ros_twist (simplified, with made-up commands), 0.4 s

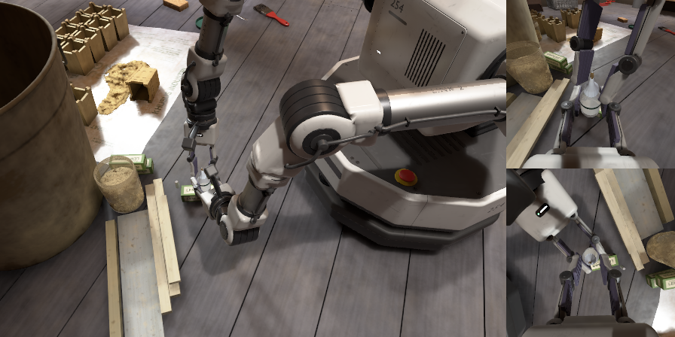R 557 -104 178, 17 28 -94, 85 -53 -1, 31. L 561 -105 138, 8 -93 -35, -100 -9 0, 29. Camera 681 457 880, -26 -57 -78, -91 41 1

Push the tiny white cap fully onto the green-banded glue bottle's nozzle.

right_twist: {linear: {x: -0.017, y: -0.027, z: 0.087}, angular: {x: 0.00, y: 0.00, z: 0.00}}
right_gripper: {position: 0.031}
left_twist: {linear: {x: 0.000, y: 0.000, z: 0.000}, angular: {x: 0.00, y: 0.00, z: 0.00}}
left_gripper: {position: 0.021}
